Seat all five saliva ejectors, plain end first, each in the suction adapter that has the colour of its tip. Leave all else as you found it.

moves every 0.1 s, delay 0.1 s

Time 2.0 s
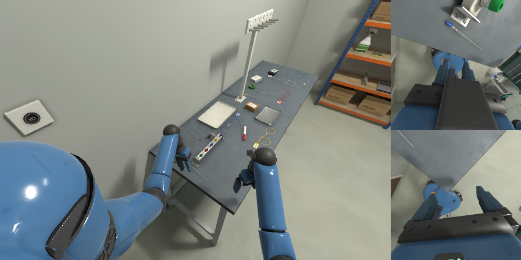C545 R559681343495600506597503524094e558643263 L494696378528593475594468487034e467643314 E528544

L521489511481459508500
L521488511481460510500
L520488510482464510500
L517490507485469509500
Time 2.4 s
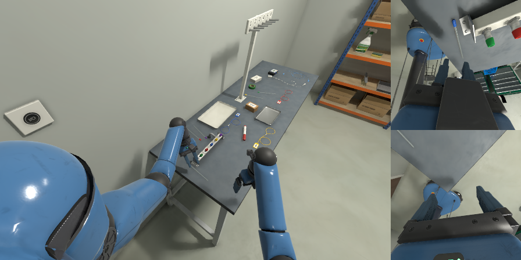C545 R559681343495600506597503524094e558643263 L503691383533588467586487549034e471635324 E528544

L512492504489477507500
L507495503493486504500
L503497502496492502500
L501498500
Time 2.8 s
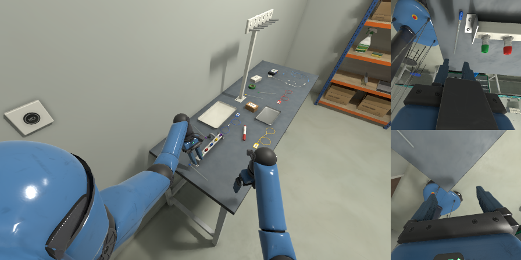C545 R559681343495600506597503524094e558643263 L507689385535587464571500570034e472632327 E528544

hold
hold
L500501499500500500497
L502504498
L504508495
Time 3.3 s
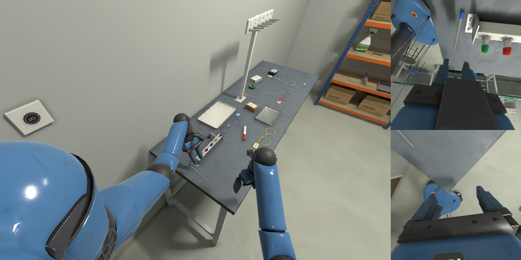C545 R559681343495600506597503524094e558643263 L507689384535587464571500571034e472632327 E528544

L508516490
L512523486500501499497
L514528484
L514530484501500500497
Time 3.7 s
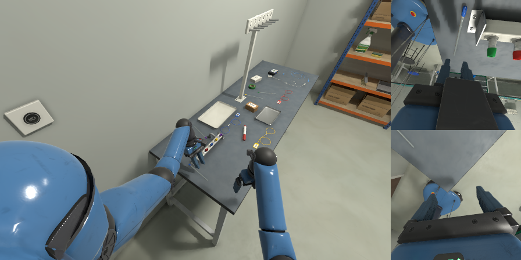C545 R559681343495600506597503524094e558643263 L511697380535586464572500570029e474635323 E528544

L512528486
L509525488500500500497
L505518494
L502512498500500500497
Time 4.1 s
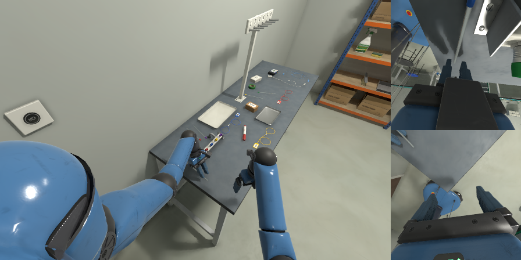C545 R559681343495600506597503524094e558643263 L516709374535586464571500570023e476636321 E528544

L501506500
L500503500500500500497
L500503499
hold
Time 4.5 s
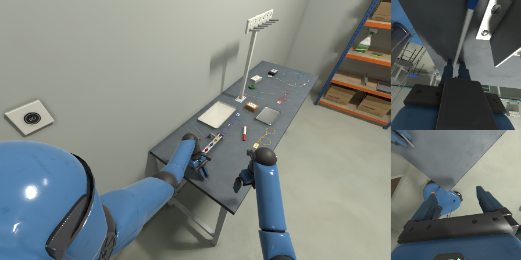C545 R559681344495600506597503524094e558643264 L516711374535586464572500570017e476635322 E528544

L500503499500500500500
L500503499500500500497
hold
L500503499500500500497
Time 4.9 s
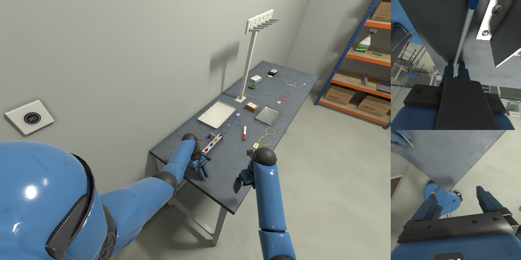C545 R559681344495600506597503524094e558643264 L516711374535587464572500570015e476636322 E528544

hold
L500503499500500500497
hold
L501503499500500500497
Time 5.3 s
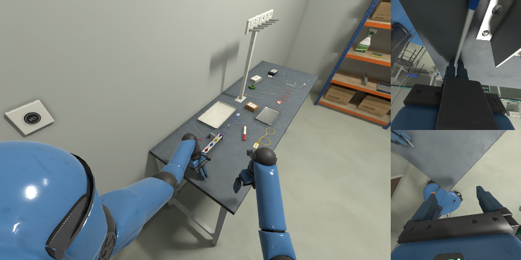C545 R559681344495600506597503524094e558643263 L516711374535587464572500570009e476636322 E528544

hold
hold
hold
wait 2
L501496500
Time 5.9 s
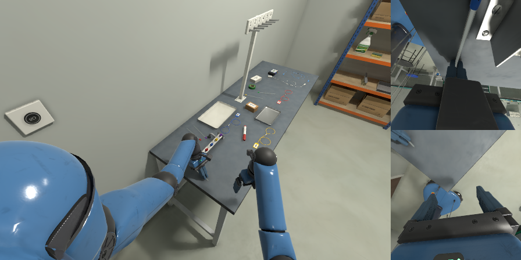C545 R559681344495600506597503524094e558643263 L516711374535587464572500570006e476636322 E528544

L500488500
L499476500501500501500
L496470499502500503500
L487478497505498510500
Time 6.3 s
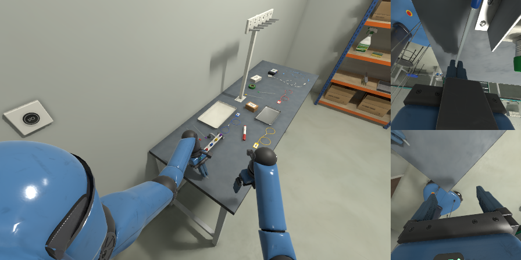C545 R559681343495600505597503524094e558643263 L515703374533588466571500570006e475639317 E528544

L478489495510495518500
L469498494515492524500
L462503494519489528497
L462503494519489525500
